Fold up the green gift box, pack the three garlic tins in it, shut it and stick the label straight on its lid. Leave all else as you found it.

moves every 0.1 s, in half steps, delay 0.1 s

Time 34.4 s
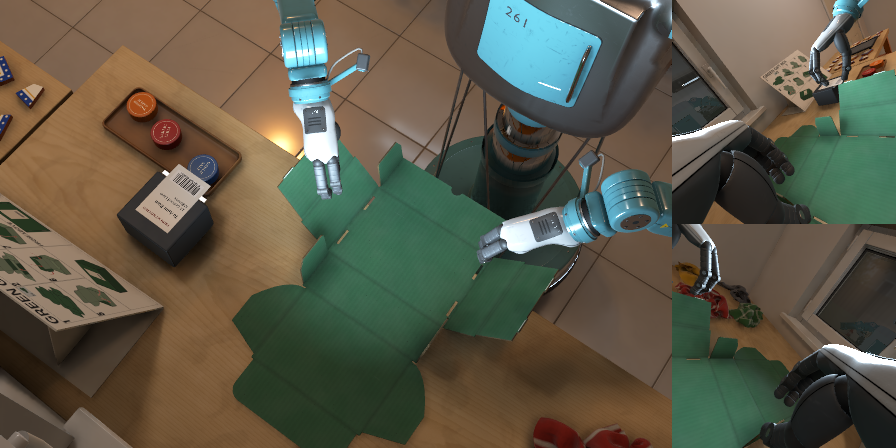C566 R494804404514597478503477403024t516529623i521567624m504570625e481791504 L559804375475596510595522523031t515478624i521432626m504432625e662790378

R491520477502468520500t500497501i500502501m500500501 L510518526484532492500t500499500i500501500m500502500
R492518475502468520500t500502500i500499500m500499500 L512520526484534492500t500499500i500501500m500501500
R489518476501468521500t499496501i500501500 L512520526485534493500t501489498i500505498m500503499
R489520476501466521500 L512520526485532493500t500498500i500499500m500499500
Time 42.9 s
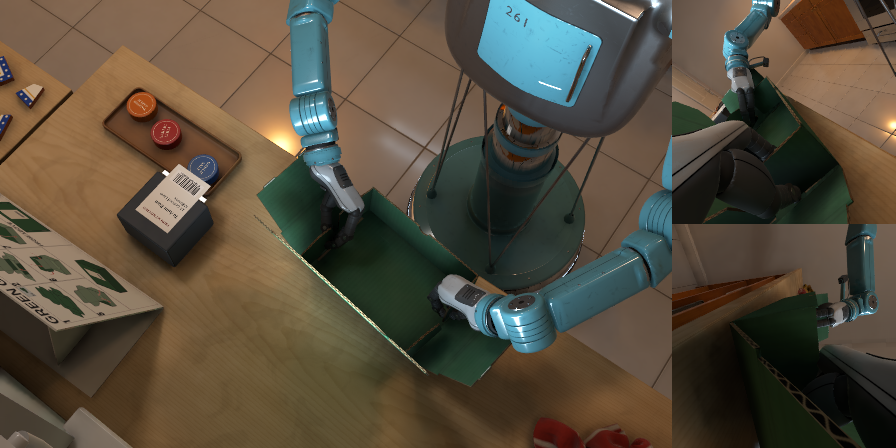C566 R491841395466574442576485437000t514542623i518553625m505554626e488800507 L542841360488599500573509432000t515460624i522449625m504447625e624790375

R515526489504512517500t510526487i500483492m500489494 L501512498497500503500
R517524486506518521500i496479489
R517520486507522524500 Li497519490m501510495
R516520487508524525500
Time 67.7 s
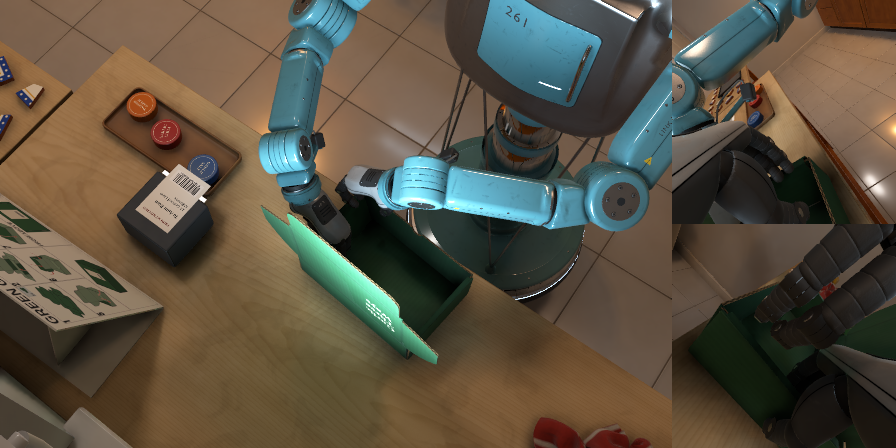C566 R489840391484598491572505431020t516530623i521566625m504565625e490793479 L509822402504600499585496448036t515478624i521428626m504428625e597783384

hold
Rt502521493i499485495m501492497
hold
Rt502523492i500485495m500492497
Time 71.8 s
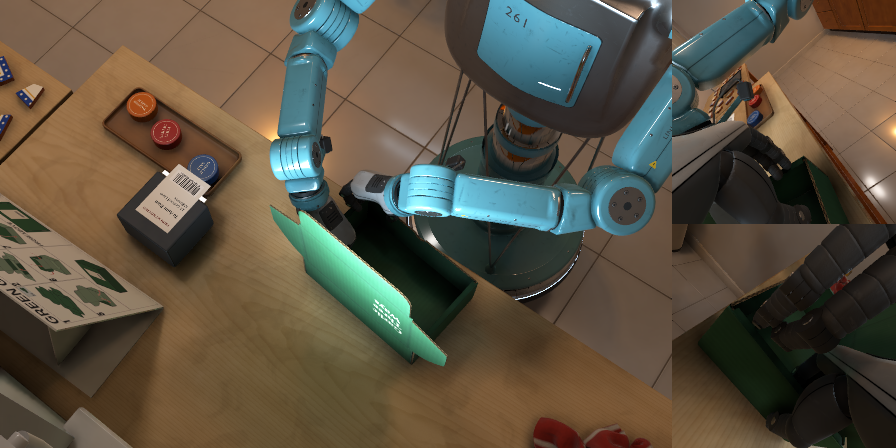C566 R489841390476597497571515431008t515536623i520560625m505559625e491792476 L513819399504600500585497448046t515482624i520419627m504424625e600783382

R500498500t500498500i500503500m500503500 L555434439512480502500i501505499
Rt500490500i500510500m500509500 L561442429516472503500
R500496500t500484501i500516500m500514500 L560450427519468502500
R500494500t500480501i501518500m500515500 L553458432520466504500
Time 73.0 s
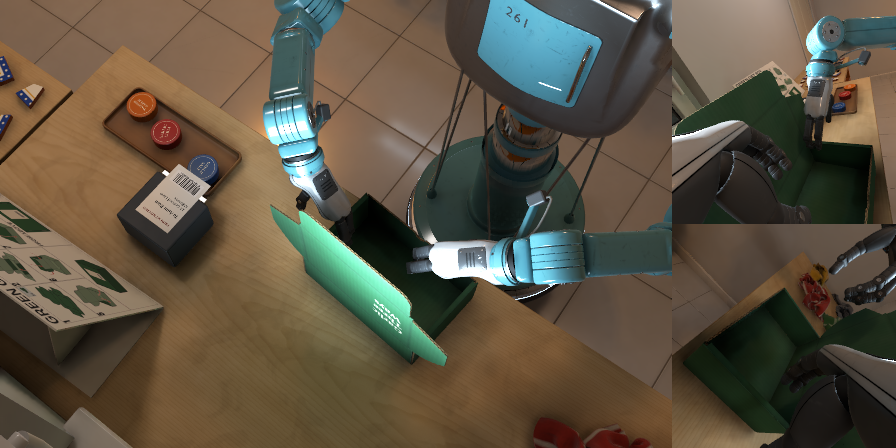C566 R485820397479597494563509423079t515500624i521594625m504595625e483787485 L535797364482592535598513516044t515482624i521423626m504424625e631782370

R422510576498538493500 L511488455519466505500
R424516574499538494500 L514488455519466505500
R425514573499538494500 L514488455519466505500
R425512573498540496500 L513488456519466505500
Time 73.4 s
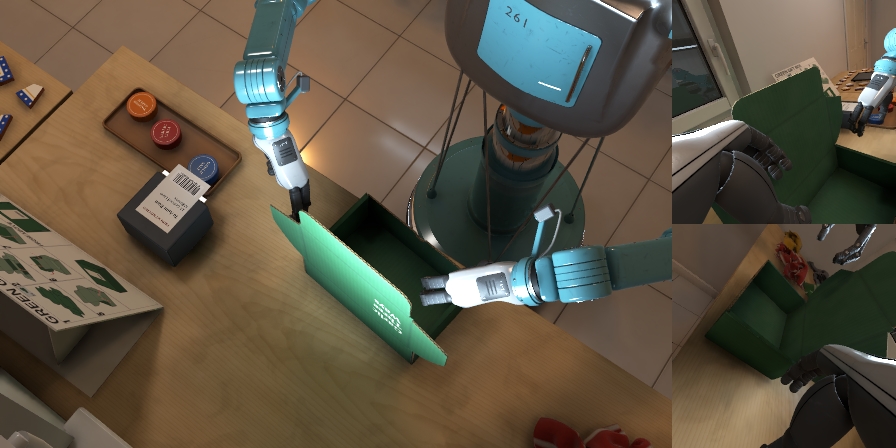C566 R469823413482598498539505408080t515500624i521594625m504595625e479788502 L537794355469586541590512541044t515482624i521423626m504424625e635783370

R426510571498540496500 L514488455519466505500
R426510568499538494500 L512488453519468505500
R427508567498538493500 L513488449517468504500
R427508567499538494500 L512490438517466504500
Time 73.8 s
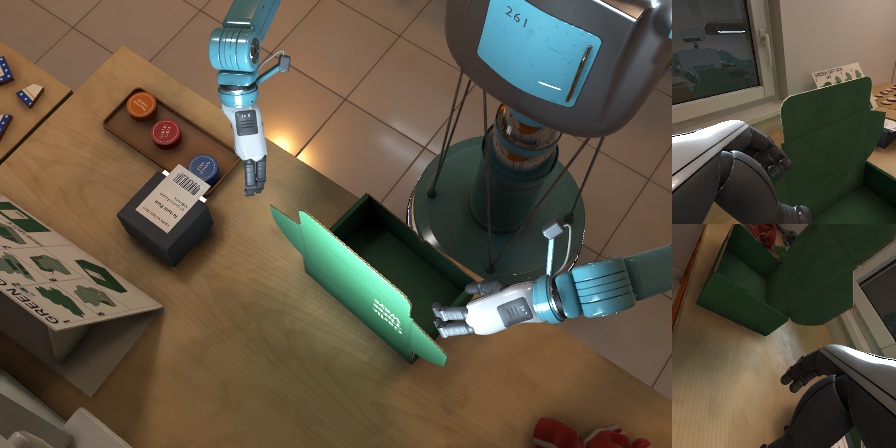C566 R453824427486599501512503401080t515500624i521594625m504595625e478787517 L539791345456578544577508563044t515482624i521423626m504424625e639783370

R428508565498538496500 L514490426519466505500
R428508565498538496500 L514490408517468504500
R428508565499540494500 L512492404515474504500
R427508564499540494500 L506496435509484502500
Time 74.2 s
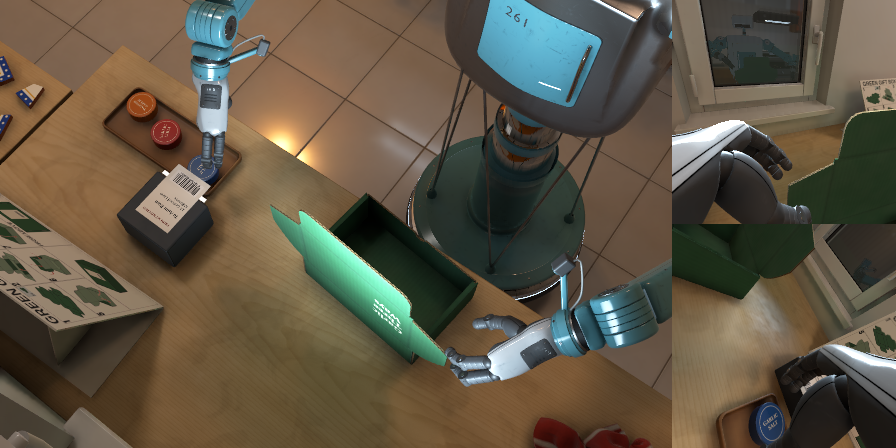C566 R438826441491600503484502401080t515500624i521594625m504595625e478784526 L541788327444571542561501579044t515482624i521423626m504424625e637780368

R425508563498538496500
R426506561498538496500
R426504558499538494500
R424504552499538494500
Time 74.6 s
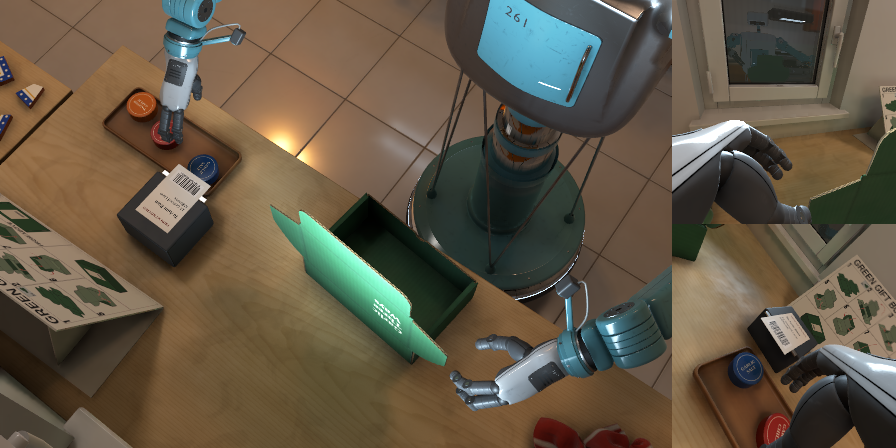C566 R423827454496600504457502410080t515500624i521594625m504595625e478781531 L542788324443571541559500581044t515482624i521423626m504424625e636779368

R424504549498540496500
R422502547498540496500
R425506547498538496500
R441524537498530496500
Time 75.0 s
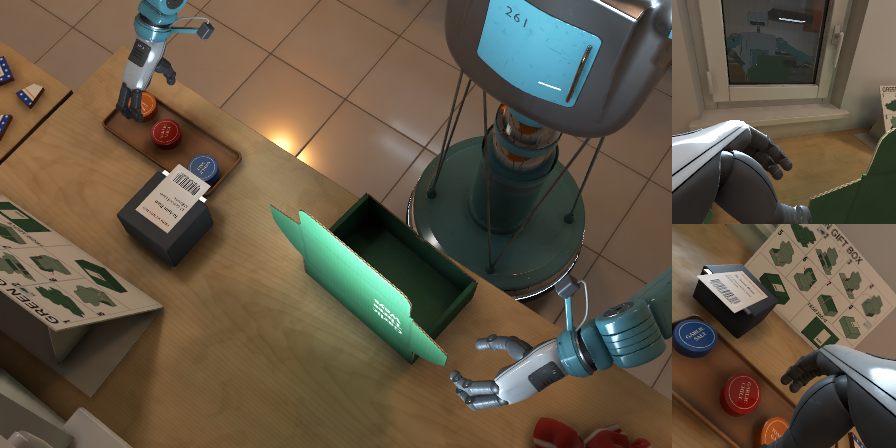C566 R409828463501600503436503423080t515500624i521594625m504595625e477780529 L542788324443571541559500581044t515482624i521423626m504424625e636779368

R458540525500520497500
R480530512500510500500
hold
R500500500
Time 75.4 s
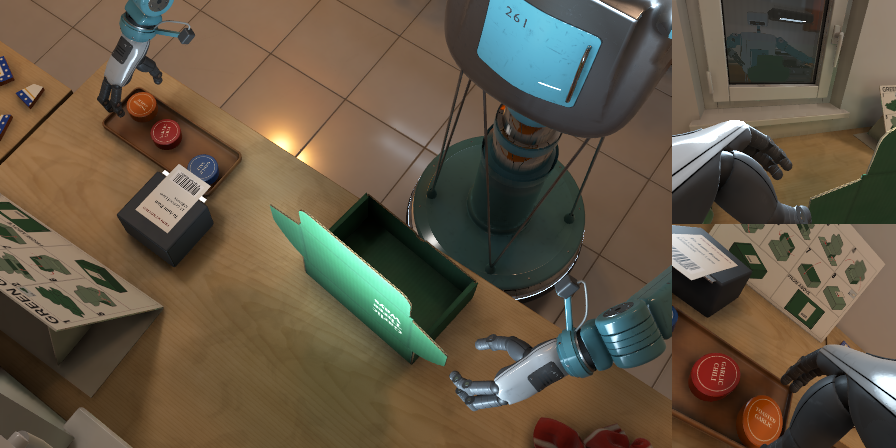C566 R402834468503600502426503432080t515500624i521594625m504595625e477781524 L542788324443571541559500581044t515482624i521423626m504424625e636780368

R500500500502500501500
hold
hold
R500516500t501505500i500495500m500495500
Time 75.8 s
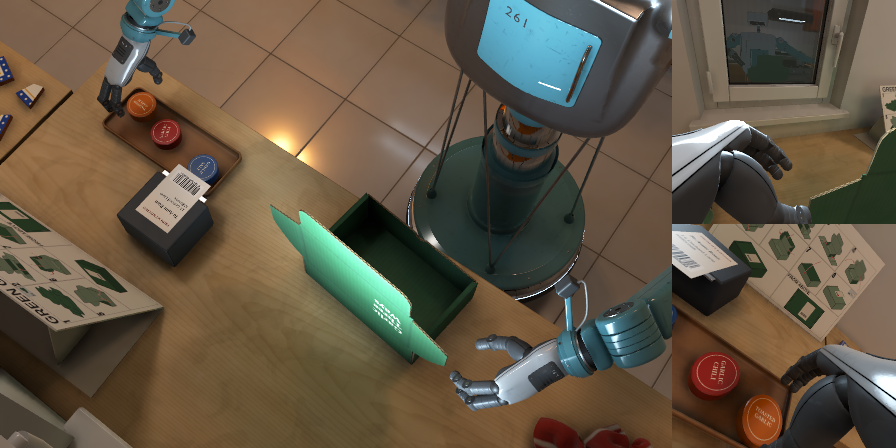C566 R402834468502600503426504432080t515500624i521594625m504595625e477781524 L542788324443571541559500581044t515482624i521423626m504424625e636780368

R498534499
R498544499t500502500i500499500m500499500
R500538500t500508500i500496500m500498499
R501524498t500501500i500499500m500499500
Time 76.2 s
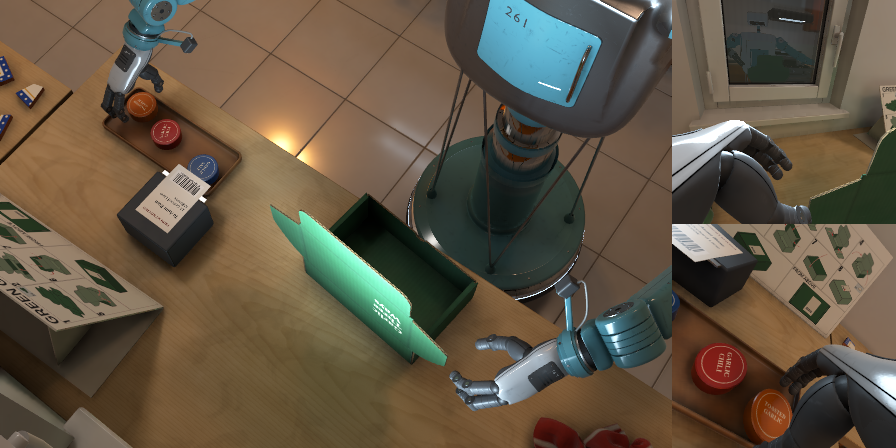C566 R401841468503600503426504432070t515505624i521590625m504591625e477784521 L542788324443571541559500581044t515482624i521423626m504424625e636780368

hold
Rt500497500
R500500500
hold
Rt500505500i500495500m500495500
hold
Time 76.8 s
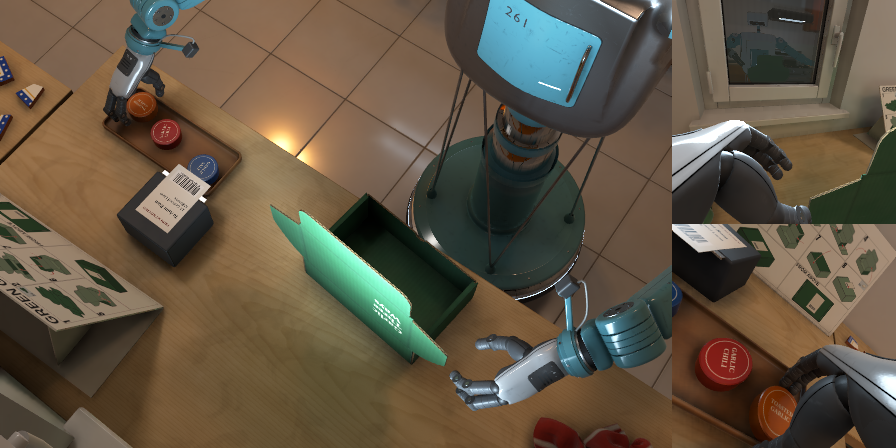C566 R401842468502600503426504432069t515505624i521589625m504589625e478784521 L542788324443571541559500581044t515482624i521423626m504424625e636779368

Rt500505500i500495500m500495500
Rt500505500i500495500m500495500
Ri500495500m500495500
Rt500504500i500495500m500495500
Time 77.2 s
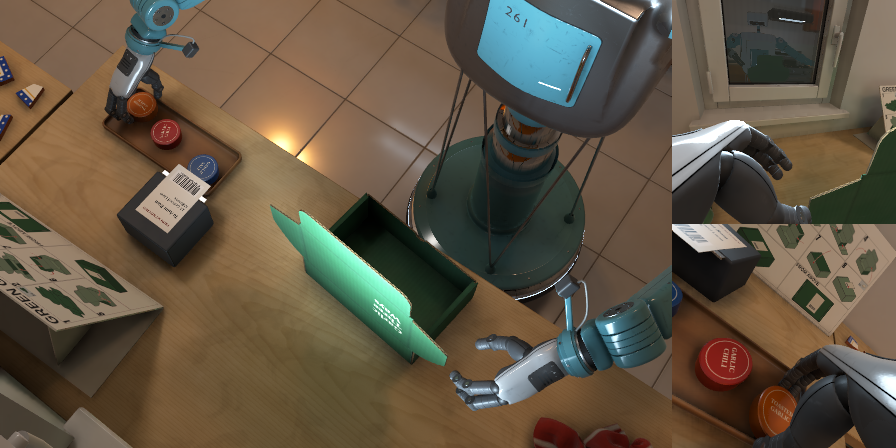C566 R401842468502600503426504432055t515511624i521581625m504582625e478784521 L542788324443571541559500581044t515482624i521423626m504424625e636780368

Rt500504500i500495500m500495500
Rt500499500i500501500m500495500
Rt500504500i500498500m500499500
Rt500510499i500494499m500498499
Rt501517498i500490499m500496499
Rt501517498
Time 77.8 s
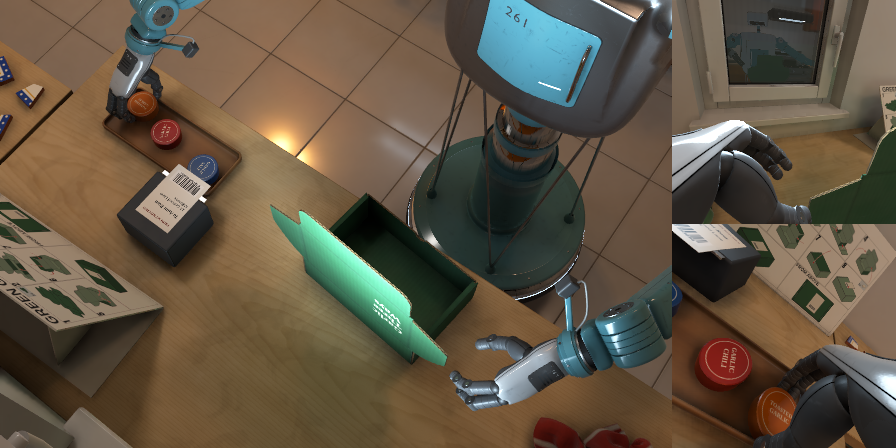C566 R401842468502600503426504432051t515512624i521578625m504579625e478784521 L542788324443571541559500581044t515482624i521423626m504424625e636780368

R500490500t501517498i500489499m500493499
R500472500t501517498
R499456502
R500450500i499489498
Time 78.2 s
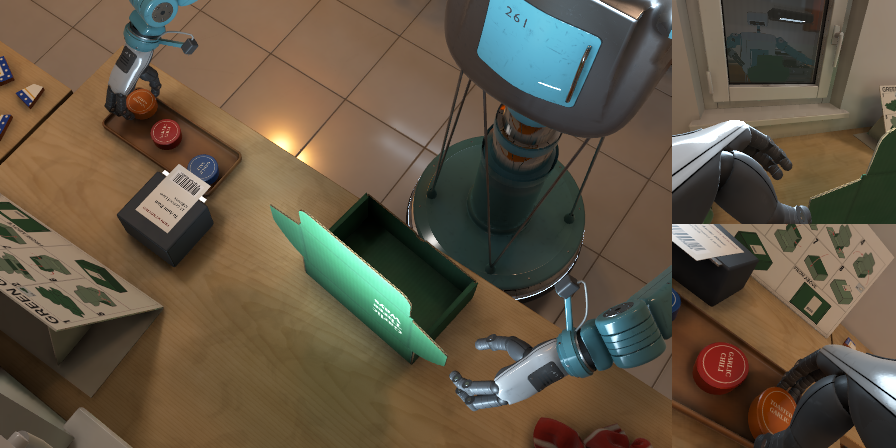C566 R401837468502600503426504432050t515513624i522578626m504578626e477783523 L542788324443571541559500581044t515482624i521423626m504424625e636780368

R500462500
R500480500
hold
hold
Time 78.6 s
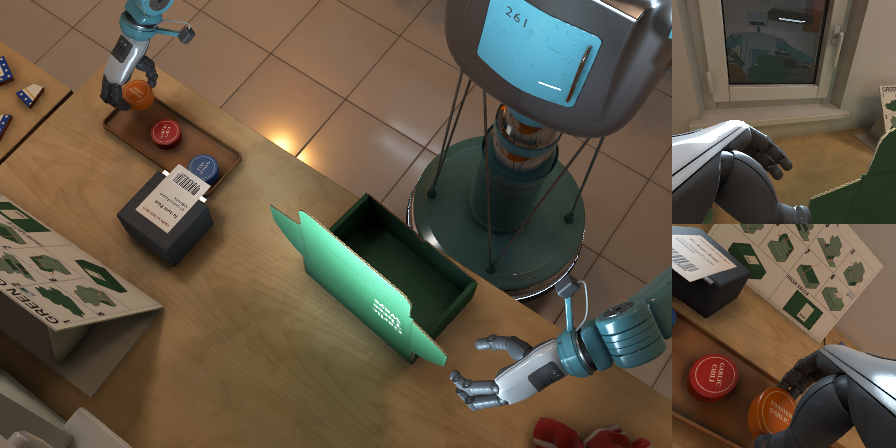C566 R401832468502600503426504432050t515513624i521578625m504578626e476781524 L542788324443571541559500581044t515482624i521423626m504424625e636780368

hold
R536492475
R575484450
R594480440500498500500e510502532
R592478438e506502518
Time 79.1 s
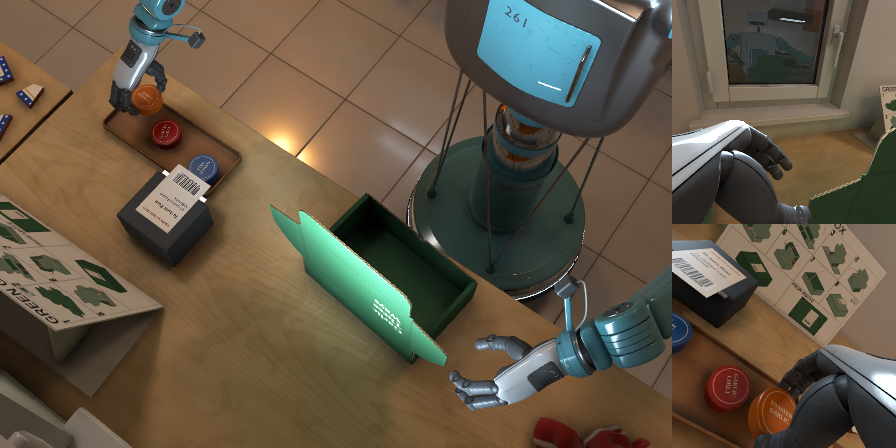C566 R409831463502600503426503432050t515513624i521578625m504578626e478782527 L542788324443571541559500581044t515482624i521423626m504424625e636780368

R590478437
R592480436
R590478437
R590480437498498499500
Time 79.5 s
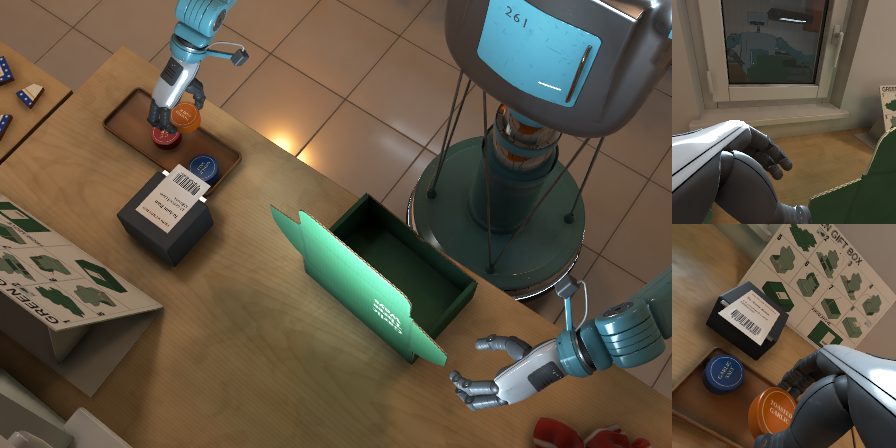C566 R430826448502600503427503432050t515513624i521578625m504578626e479785528 L542788324443571541559500581044t515482624i521423626m504424625e636780368

R592482436
R590484434
R589486433501498498500
R587488432
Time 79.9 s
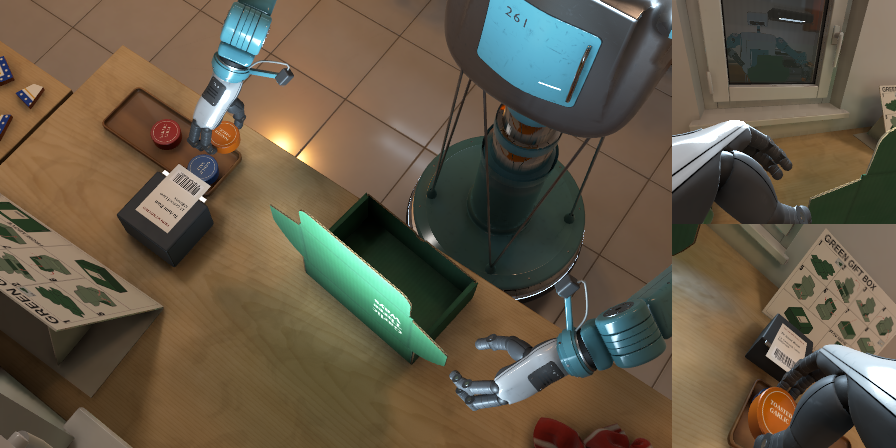C566 R450822434502600502427503431050t515513624i521578625m504578626e481790519 L542788324443571541559500581044t515482624i521423626m504424625e636780368

R588490430500496500500
R588492430
R587494429
R587494429501498498500
